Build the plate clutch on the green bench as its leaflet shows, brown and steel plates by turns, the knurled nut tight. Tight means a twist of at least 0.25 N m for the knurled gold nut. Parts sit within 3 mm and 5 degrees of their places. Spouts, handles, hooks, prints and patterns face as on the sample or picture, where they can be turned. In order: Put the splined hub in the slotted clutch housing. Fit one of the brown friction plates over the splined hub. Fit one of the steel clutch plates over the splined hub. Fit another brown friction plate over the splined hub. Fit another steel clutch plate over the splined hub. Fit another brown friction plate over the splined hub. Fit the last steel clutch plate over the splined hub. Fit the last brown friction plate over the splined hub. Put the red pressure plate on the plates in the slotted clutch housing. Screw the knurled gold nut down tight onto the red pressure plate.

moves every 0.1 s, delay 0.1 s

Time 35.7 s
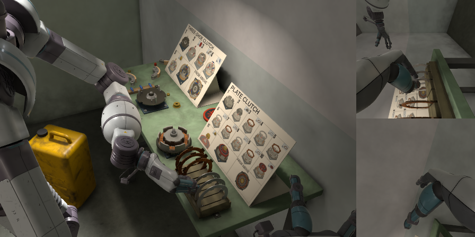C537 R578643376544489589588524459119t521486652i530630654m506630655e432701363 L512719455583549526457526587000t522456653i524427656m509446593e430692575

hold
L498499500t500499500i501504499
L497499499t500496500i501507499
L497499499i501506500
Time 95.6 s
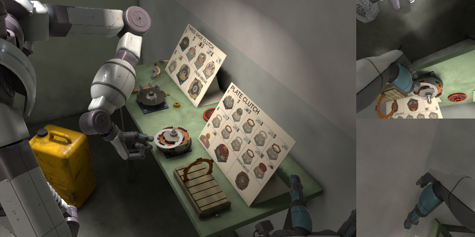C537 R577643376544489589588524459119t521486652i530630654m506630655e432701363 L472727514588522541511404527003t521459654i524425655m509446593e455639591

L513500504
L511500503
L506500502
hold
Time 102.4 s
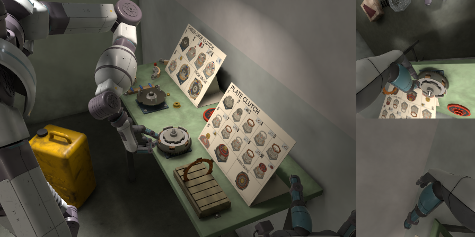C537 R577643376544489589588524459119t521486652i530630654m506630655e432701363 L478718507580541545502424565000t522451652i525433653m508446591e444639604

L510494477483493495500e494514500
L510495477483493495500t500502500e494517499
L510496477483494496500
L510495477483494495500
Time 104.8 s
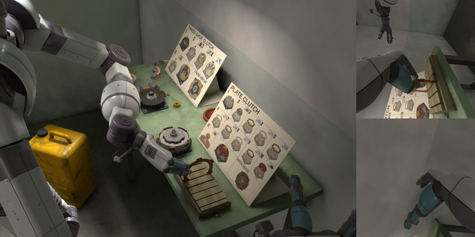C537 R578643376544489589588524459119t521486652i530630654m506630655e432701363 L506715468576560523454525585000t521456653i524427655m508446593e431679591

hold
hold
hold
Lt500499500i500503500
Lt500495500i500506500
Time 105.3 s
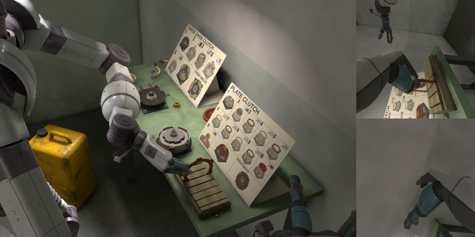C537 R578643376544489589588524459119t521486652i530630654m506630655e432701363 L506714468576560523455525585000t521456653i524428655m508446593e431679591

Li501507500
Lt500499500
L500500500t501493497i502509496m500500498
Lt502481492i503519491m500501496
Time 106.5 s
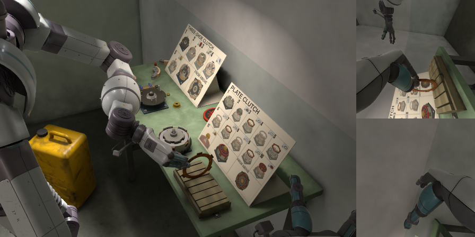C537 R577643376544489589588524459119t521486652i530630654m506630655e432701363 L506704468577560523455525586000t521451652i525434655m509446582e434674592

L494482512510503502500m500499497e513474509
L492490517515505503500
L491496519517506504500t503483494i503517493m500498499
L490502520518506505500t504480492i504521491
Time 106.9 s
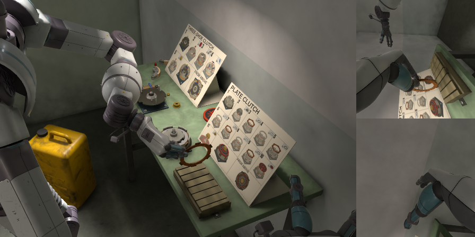C537 R578643376544489589588524459119t521486652i530630654m506630655e432701363 L502699475576558529460507592000t521451652i525434655m509445579e439663597

L490502520518506505500t504476490i504524488
L491501521518506505500t505473488i506527486e511469508
L490501521518505505500t505470486i505530484e511469506
L490501521518505505500t505469485i505531483
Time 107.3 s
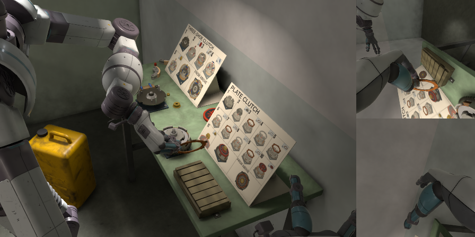C537 R578643376544489589588524459119t521486652i530630654m506630655e432701363 L498700484576554537469480593000t520451652i525435654m509444579e443651601

L490501520518506505500
L490502520518506505500t506470486
L490502521518505505500
L490501521518505505500
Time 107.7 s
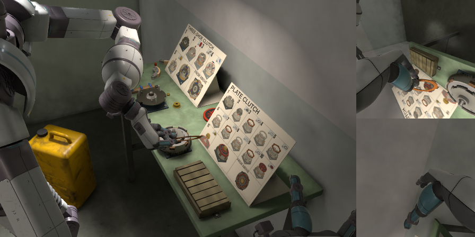C537 R577643376544489589588524459119t521486652i530630654m506630655e432701363 L494700493577548543479455587000t520450652i525435654m509444579e445641602

L490501520518506505500e510476498
L489502520518506505500e510476497
L490502520518506505500
L490501521518505504500
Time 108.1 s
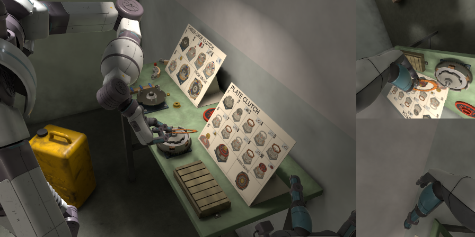C537 R578643376544489589588524459119t521486652i530630654m506630655e432701363 L490701502578540547490433574000t520450652i525435654m509444579e448632603

L490502521519505504500
L489502521519505505500
L490502521518505505500
L490502521518506504500
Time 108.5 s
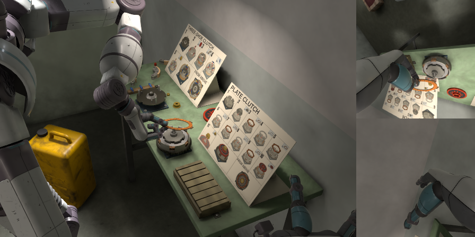C537 R578643376544489589588524459119t521486652i530630654m506630655e432701363 L485701511580532550500416554000t520450652i525435654m509444579e451625601

L490504520518506504500e508486492
L492514516514504503500t507470486i506531484e508496491
L494526511510502503500e506509491
L496530506t507472487i505529485e503517493
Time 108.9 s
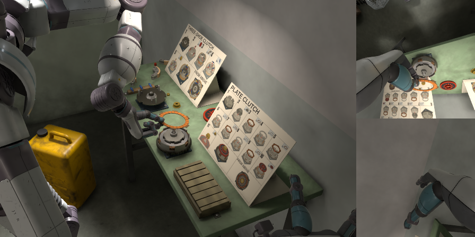C537 R577643376544489589588524459119t521486652i530630654m506630655e432701363 L482707518583525550507407535000t520450652i525435654m509444579e453624598

L499522501t506478491i504523489m500500499
L500512500500500500500t507475489i505527487
Lt506480492i503521490
Lt505487495i502515494m500500499
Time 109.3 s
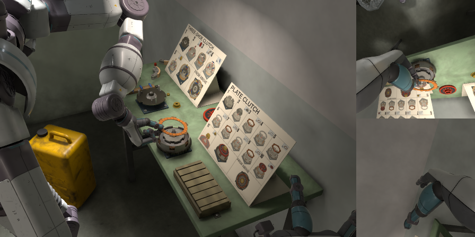C537 R578643376544489589588524459119t521486652i530630654m506630655e432701363 L482713519583525550508406534000t521451652i525434654m509444578e454627597

L500500499t505488496i502513495
Lm500500501
Lm500500501
hold
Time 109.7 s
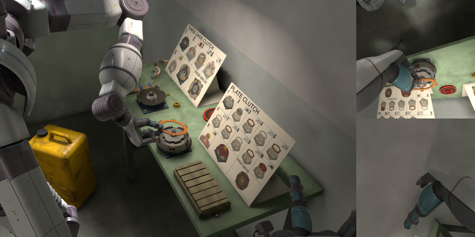C537 R578643376544489589588524459119t521486652i530630654m506630655e432701363 L482713518583525550508406534000t522452652i525434654m509444578e454627597

hold
L501506501501502501500
L502511502501504502500
L501513503501504502500
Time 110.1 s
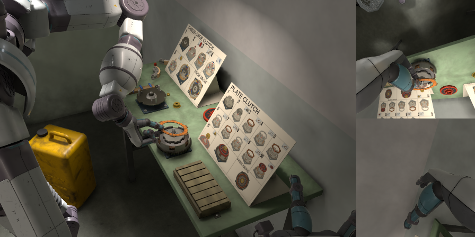C537 R577643376544489589588524459119t521486652i530630654m506630655e432701363 L482715518584526548510406533000t522452652i525434654m509444578e453628597

L501512502501504502500
L500510501
L500509500
L500508500
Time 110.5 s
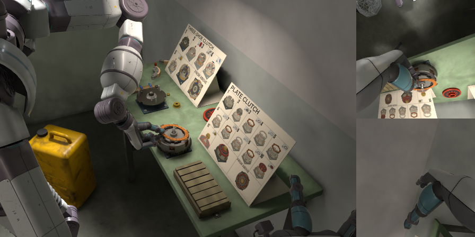C537 R578643376544489589588524459119t521486652i530630654m506630655e432701363 L483720519585527546513406532000t522452652i525434654m509444578e453629598

L500508500
L500505500
hold
hold
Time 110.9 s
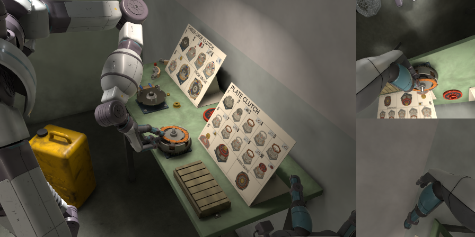C537 R578643376544489589588524459119t521486652i530630654m506630655e432701363 L483722519585527546513406532000t522452652i525434654m509444578e453631597

L500499500t503490497i501510497
L500498500t501496499i500503499
L500498500t500501500i500500499
L499499500i500499500
L496500498
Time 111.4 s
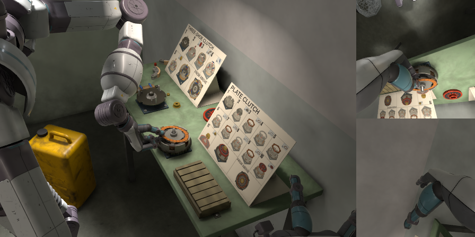C537 R578643376544489589588524459119t521486652i530630654m506630655e432701363 L483721519585527546513406532000t521454653i525433654m509444578e453630598

L493500497t501501500i500499500
L492500496t501503500i500498500
L492500496t500504500i499497499
L491498496t500502500i500498500
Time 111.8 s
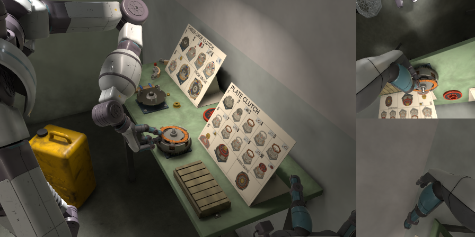C537 R578643376544489589588524459119t521486652i530630654m506630655e432701363 L480721518585527546513406532000t522456652i525430654m509444578e453632597

L490495496t500499500i500499500e503499496
L489493495t500499500e504498495
L489493495t500501500i500498500m500501506
L493496496i500497500m500502508
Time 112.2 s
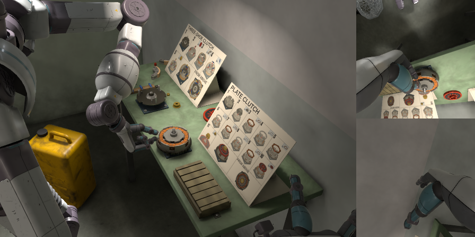C537 R578643376544489589588524459119t521486652i530630654m506630655e432701363 L475719516585527546513406532000t522456653i525429654m509444580e454632595

L498498499i499497500m500501510
Lt500501501m500499505
Lm500499504
Lm500500503
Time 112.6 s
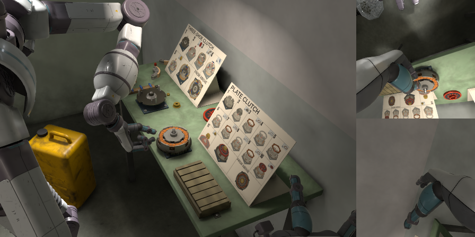C537 R578643376544489589588524459119t521486652i530630654m506630655e432701363 L474718515585527546513406532003t521458653i524426655m509445589e454632595

hold
L500499500499499500500m500501503
L501497501497497500500
L501494503495495500500
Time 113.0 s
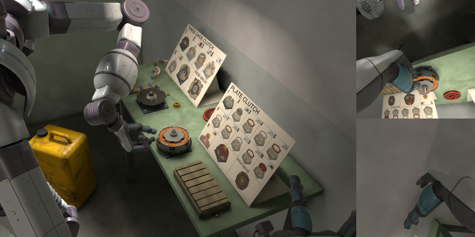C537 R578643376544489589588524459119t521486652i530630654m506630655e432701363 L474718516584528547512407534002t521458654i524426655m509446593e454632595

L502490505493491500500
L503487507490488499500
L503485508488487499500
L504484509488486499500
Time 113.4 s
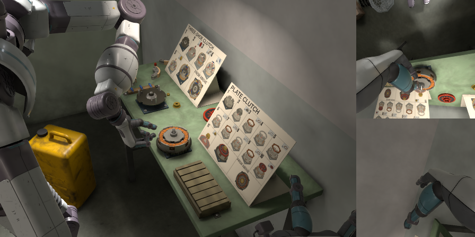C537 R578643376544489589588524459119t521486652i530630654m506630655e432701363 L475713518576534555505412547002t521458654i524426655m509446593e448631602

L504484510488485499500
L504485509488485499500
L505486510488486499500
L507487511488486499500e482495519
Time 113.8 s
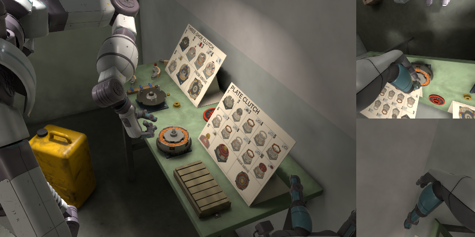C537 R578643376544489589588524459119t521486652i530630654m506630655e432701363 L476707523564544563493422562002t521458654i524426655m509446593e441631611

L510492514488485498500e481496519
L513496515488485498500
L516500517488486499500
L518501518487486499500
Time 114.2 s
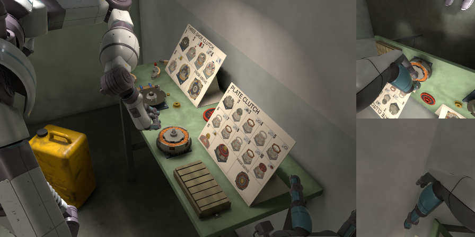C537 R577643376544489589588524459119t521486652i530630654m506630655e432701363 L481705529550555567477434572002t521458654i524426655m509446593e433630618

L518503519487486499500
L518503520488486499500
L518503519488485499500
L518502519488485498500
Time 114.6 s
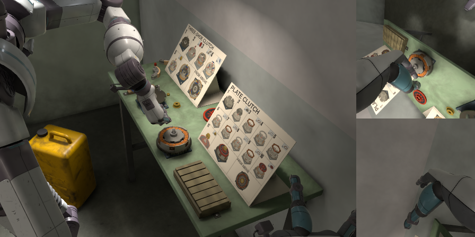C537 R577643376544489589588524459119t521486652i530630654m506630655e432701363 L488707537536567565460448576002t521458654i524426655m509446593e423631625

L518502519488486498500
L518503520487486498500e480500512
L518503520487486499500
L517502520488486499500
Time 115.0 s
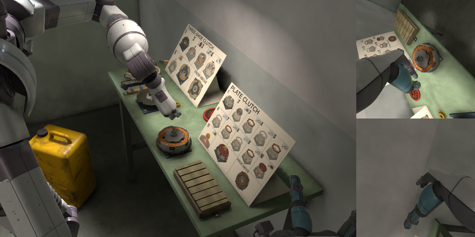C537 R577643376544489589588524459119t521486652i530630654m506630655e432701363 L495708545524578558444462573002t521458654i524426655m509446593e415632630

L518502520488486498500
L518503520488485498500
L517503520487485499500
L517503521487486499500
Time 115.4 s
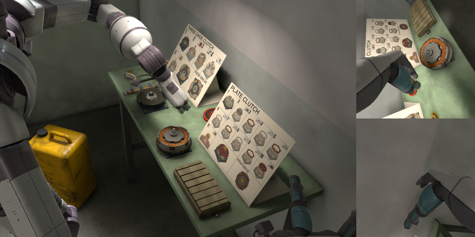C537 R577643376544489589588524459119t521486652i530630654m506630655e432701363 L502710552513587547428476565002t521458654i524426655m509446593e409633633

L518504521488486498500
L518504521488485498500
L522505521488485499500e493502502
L527509521488486499500e497503500
